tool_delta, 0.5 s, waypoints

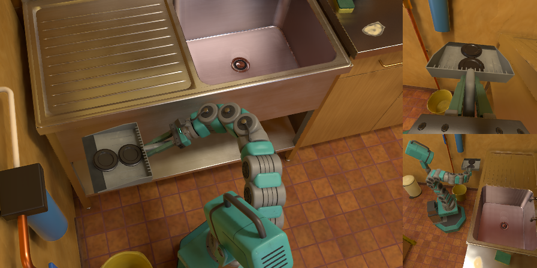R -95 1230 632, -86 43 -29, -32 -1 95, 18. Camera 2045, 5 87 49, 100 -6 0

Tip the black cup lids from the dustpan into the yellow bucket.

R463499518500501500482
